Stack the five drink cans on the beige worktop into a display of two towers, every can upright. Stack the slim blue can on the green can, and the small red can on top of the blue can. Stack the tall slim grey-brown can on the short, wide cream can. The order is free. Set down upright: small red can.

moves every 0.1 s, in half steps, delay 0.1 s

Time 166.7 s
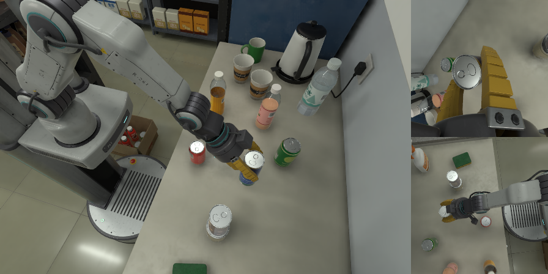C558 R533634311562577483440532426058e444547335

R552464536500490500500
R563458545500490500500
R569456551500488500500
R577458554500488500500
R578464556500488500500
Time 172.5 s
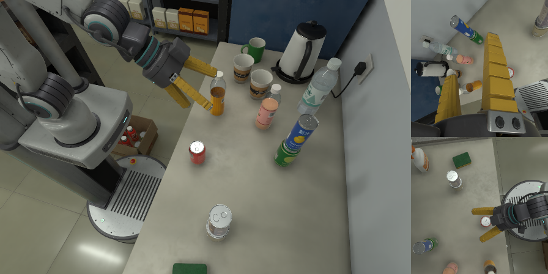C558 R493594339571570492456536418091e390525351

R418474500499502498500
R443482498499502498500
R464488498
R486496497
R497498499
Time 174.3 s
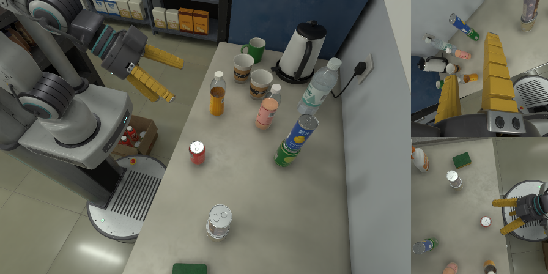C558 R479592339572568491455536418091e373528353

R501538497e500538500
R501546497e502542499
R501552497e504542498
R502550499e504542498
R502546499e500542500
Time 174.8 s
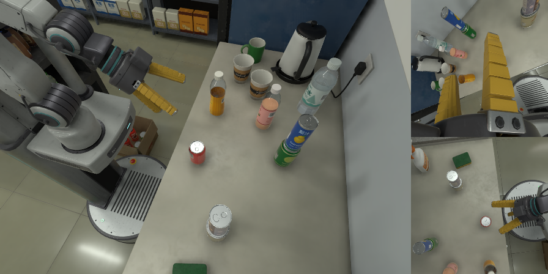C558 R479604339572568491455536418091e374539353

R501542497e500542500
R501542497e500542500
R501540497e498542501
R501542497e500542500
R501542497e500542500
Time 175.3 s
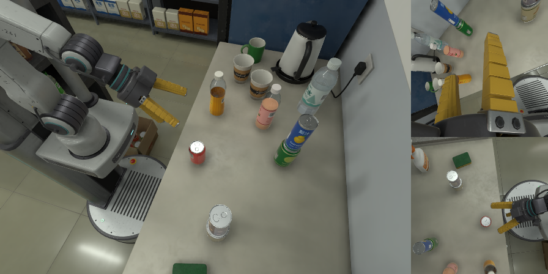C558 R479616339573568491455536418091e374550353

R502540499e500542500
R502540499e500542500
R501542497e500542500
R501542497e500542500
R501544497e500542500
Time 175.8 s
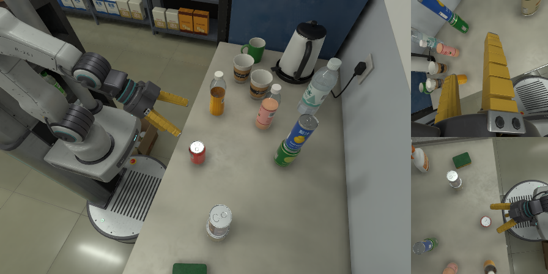C558 R479627339572568491455536418091e374562353

R502544499e500542500
R502542499e500542500
R501540497e498542501
R501540497e498542501
R501536497e498542501
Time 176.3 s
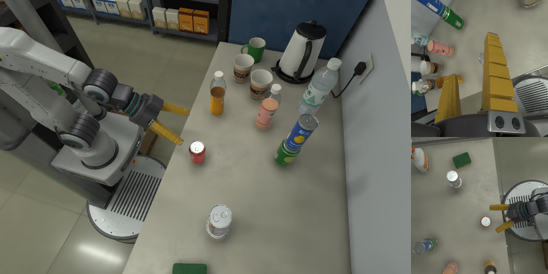C558 R479638339572568491455536418091e374573353

R502528499e494542501
R502518499e496528500
hold
hold
R501502497
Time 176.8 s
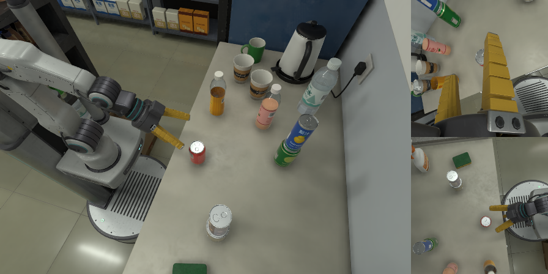C558 R479642339573568491455536418091e373579353

hold
hold
R506512498
R511524495
R520544496
R528560495
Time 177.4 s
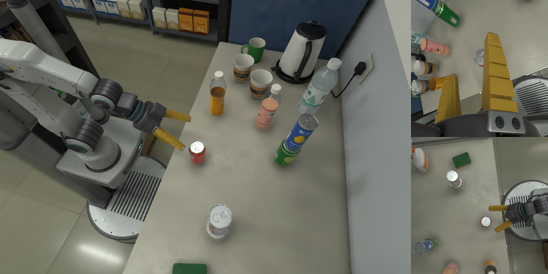C558 R481645339573568490455536418091e378578352

R532572493
R534574492
R530564494
R524550496502500499460
R514534498502500499460
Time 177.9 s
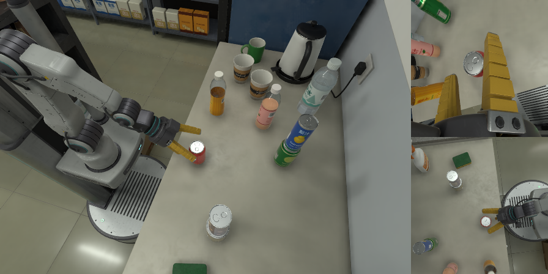C558 R489663338572568490455536418091e397577350

R509522496500500500460
hold
hold
R500500500502500499460
R500500500502500499460
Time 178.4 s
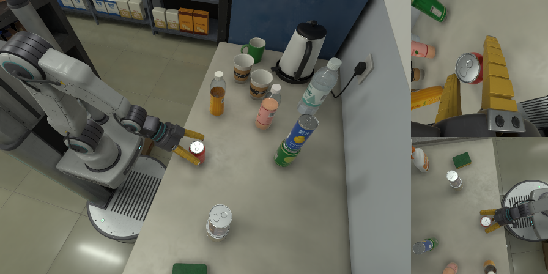C558 R490667338572568490455536418077e401578349

R501500497500500500460
R501500497500500500490
R502500499500500500490
R502500499500500500490
hold
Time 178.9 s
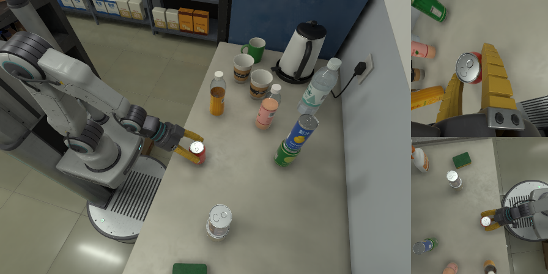C558 R490667338572568490455536418066e401578349

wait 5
R500498500
R500490500e500490500
R501478497e502478499
R501468497e502468499
R499460498e498462501
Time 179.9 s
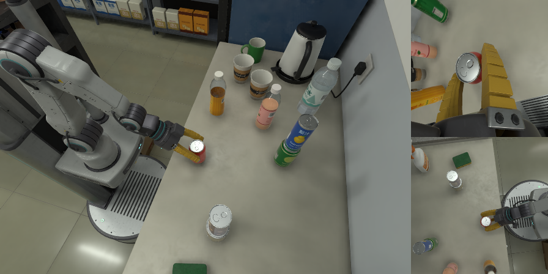C558 R491664338572568490455536419066e401574349

R499450498e492458501
R499448498e490456502
R501450497e494458501
R502456499e498458501
R500458500e500458500
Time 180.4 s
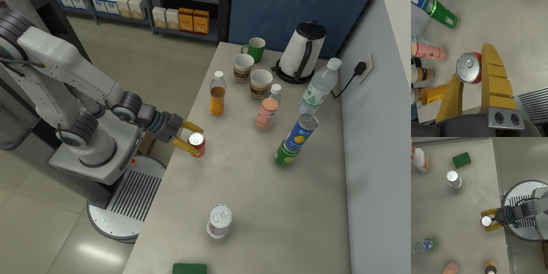C558 R491651338572568490455536419066e399562349

R499458498e500458500
R499460498e500458500
R501458497e500458500
R501458497e500458500
R501458497e500458500
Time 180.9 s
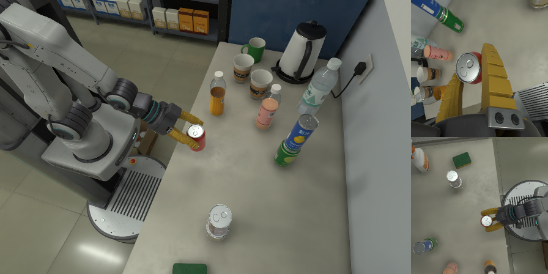C558 R491640338572568490455536419066e399551349

R499460498e500458500
R500458500e500458500
R500458500e500458500
R501456497e498458501
R501460497e500458500
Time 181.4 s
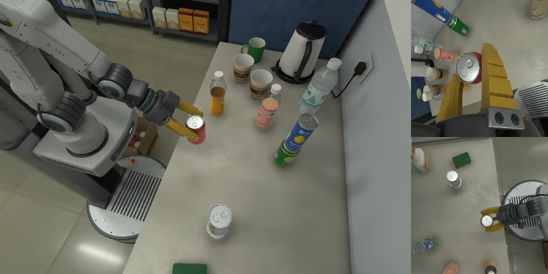C558 R490629338572568490455536419066e399540349

R499458498e500458500
R499458498e500458500
R501456497e500458500
R501464497e504458500
R499474498e510462498
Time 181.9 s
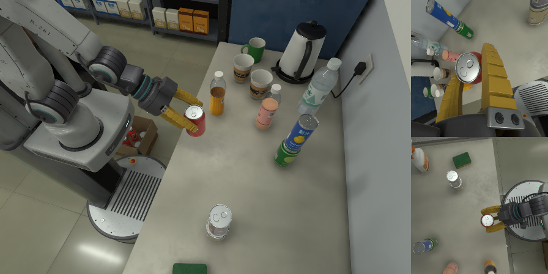C558 R491617338572568490455536419066e400528349

R500484500e508476499
hold
hold
R507496497
R516494497
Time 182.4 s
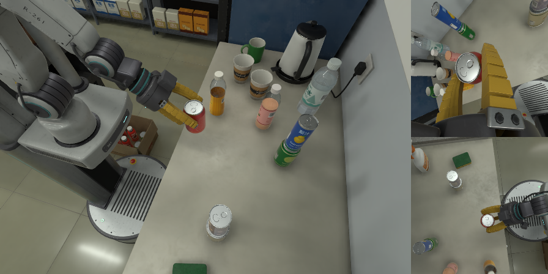C558 R491615338572568491455536419066e401525349

R532492497
R545490498500498500500
R562486498
R576482496500498500500
R592476496500498500500
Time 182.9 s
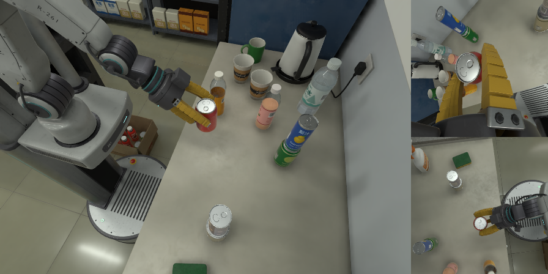C558 R503612337572569491456536418066e410527348

R601470496500498500500
R602468496500498500500
R601466498500498500500
R601464498500498500500
R603464497500498500500
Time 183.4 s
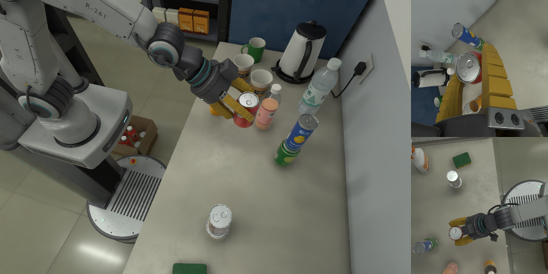C558 R530605337571570493457535417066e429534347

R603468497500498500500
R602470496
R592476496499498498500
R584482497
R573486497
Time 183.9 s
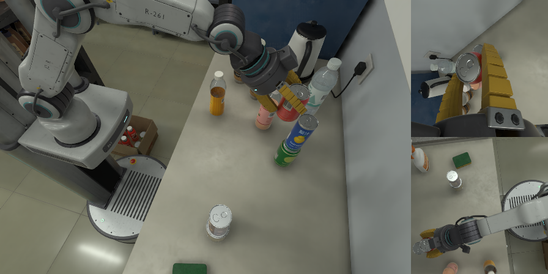C558 R556598337569572494457534416066e450550345

R563492495
R546496496499500498500
R528500495
R512500497
hold
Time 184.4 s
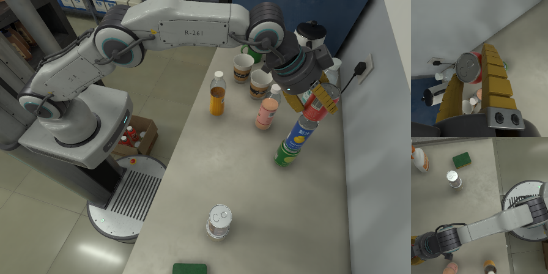C558 R569598336569572494458534416066e461564345

hold
hold
hold
hold
R497494497500500500500
hold
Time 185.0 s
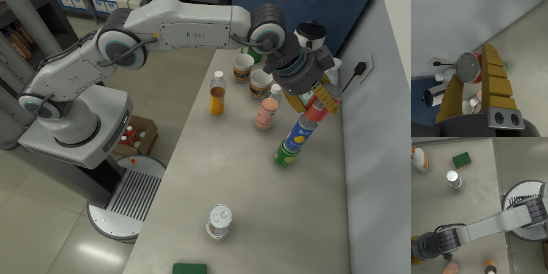C558 R569598336570571494458534416066e461563345

hold
hold
R497504497
R495512498499500498500
R495518498
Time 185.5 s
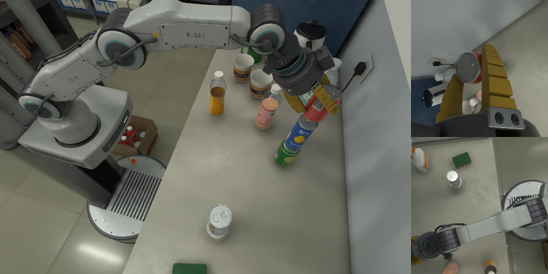C558 R569600336570571494458534416066e460562345

R497522499
R497522499
R497520499
R497512499
R497508499
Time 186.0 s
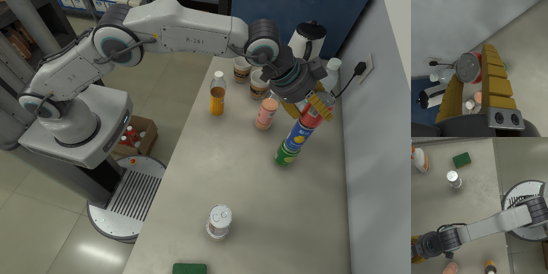C558 R569605336570571494458535416066e459562345

hold
hold
hold
R499504498501500502522
hold
hold
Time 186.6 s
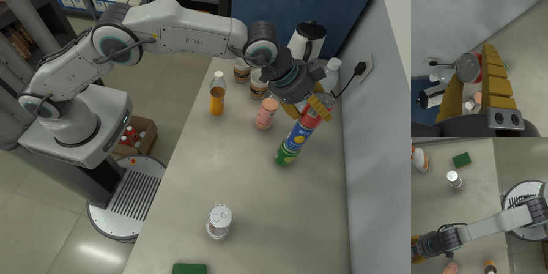C558 R569605336571571494458535416066e460562345

R499500498500500500500
hold
hold
hold
hold
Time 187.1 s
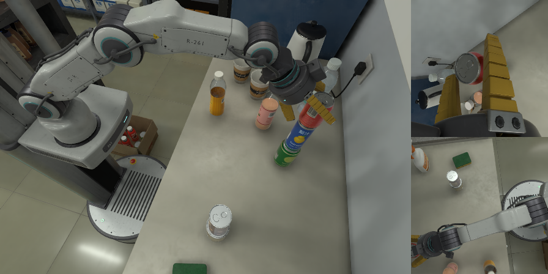C558 R569606336570571494458535416089e460562345

R493490499
R488478498
R478456499
R470438500
R457420501
R447414503499500498500
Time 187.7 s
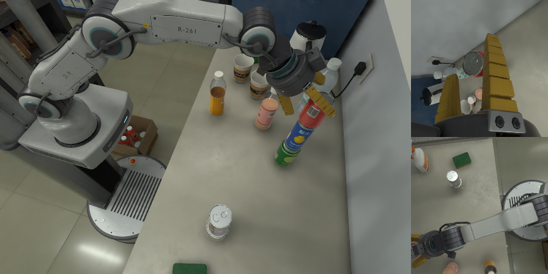C558 R564595336571571494458535416089e453553345

R434416504
R426426505501500497500
R425446503501500497500
R432466503499500498500
R451482501
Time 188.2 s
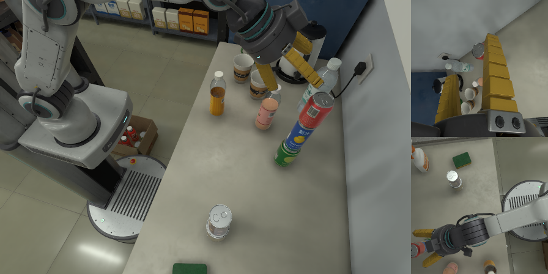C558 R546577338573569494459536416089e434537347

R470490500500500500500
R487498499
hold
hold
hold
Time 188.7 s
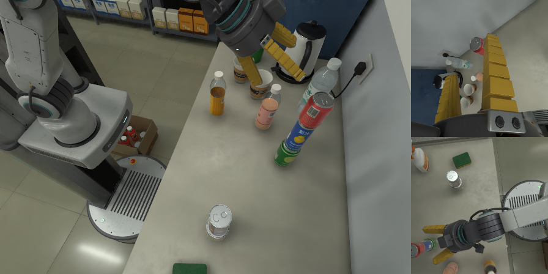C558 R540575339573568494460536416089e430535347

hold
hold
R499502498
hold
hold
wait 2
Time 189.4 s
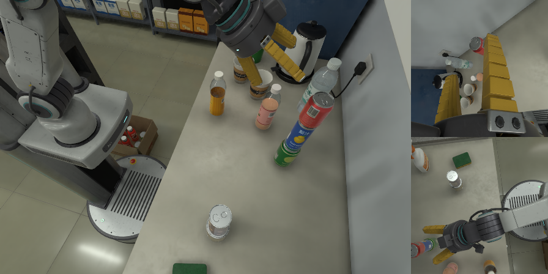C558 R540575339573568494460536416089e430535347

hold
hold
hold
hold
hold
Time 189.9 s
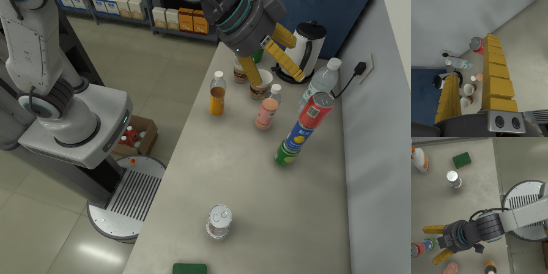C558 R540575339573568494460536416089e430535347

done
